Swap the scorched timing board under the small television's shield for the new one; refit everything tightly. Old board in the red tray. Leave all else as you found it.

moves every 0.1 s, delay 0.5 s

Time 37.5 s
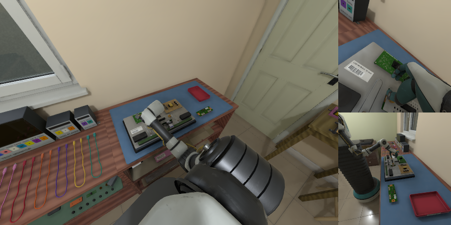C546 R468654378500600500450500587036t519524624i524575625m506575625r490540566l479539560e526629296 E454546

R495498511t497505500
R491498508t500505500
R488498504t502505500
R487498500t505505500
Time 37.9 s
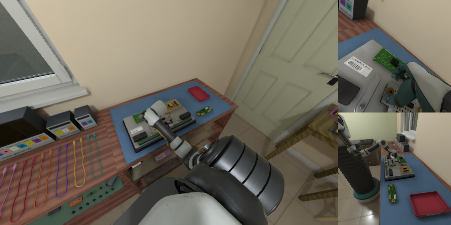C546 R472654379500600499450500587049t517512625i524575625m506576625r490540566l479539560e531629297 E454546

R488498495t506504500
R489498490t509504500
R493498486t512502501
R499499484t512497501
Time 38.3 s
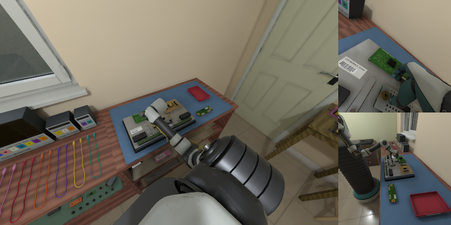C547 R471654382500600499450501587046t508514624i524575625m506576625r490540566l479539560e529627300 E454546

R506499487t507495501
R510499490t503494501
R511498495t498496500
R512499499t495497500
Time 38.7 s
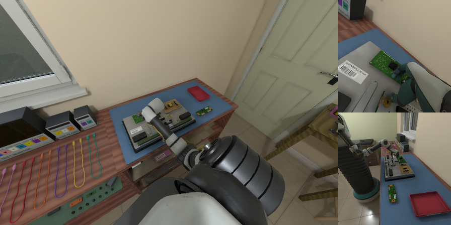C547 R467654382500600500450500586037t508523623i524575625m506576625r490540566l479539560e524627299 E454546

R510498504t493498500
R509498507t492499500
R506498510t490502500
R502498512t491506499
